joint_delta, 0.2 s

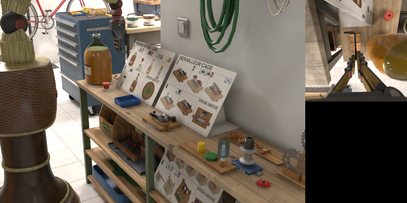R joints -36 23 43 61 -1 51 -73, 582 395 197, 3 0 -100, -94 -34 -3, 4. Torso joints 251. Base. Camera 334 -1958 708, 18 92 -35, 98 -20 -1

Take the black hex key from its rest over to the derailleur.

R502469476507500548517496
